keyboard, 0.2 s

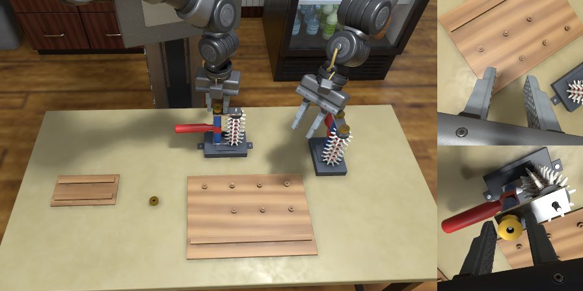R 9 730 687, 0 100 0, 99 0 -15, 33. L 218 673 564, -34 86 -37, -73 0 68, 32. Base. Camera 1672, 1 80 60, 100 -2 0

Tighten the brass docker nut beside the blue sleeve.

R> f1 e22 x33
